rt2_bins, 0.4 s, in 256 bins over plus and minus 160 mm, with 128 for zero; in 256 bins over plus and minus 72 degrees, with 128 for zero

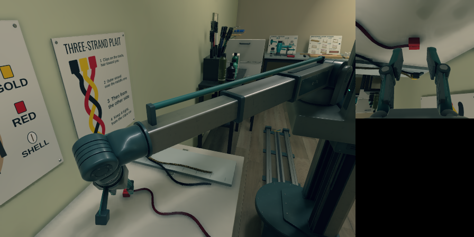R 633 717 838, 20 -46 -87, 92 40 0, 38. Base. Camera 314 1060 1271, 34 -83 -43, -93 -37 -2

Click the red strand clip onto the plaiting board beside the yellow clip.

0 128 128 127 128 128 128 155 128 128 128
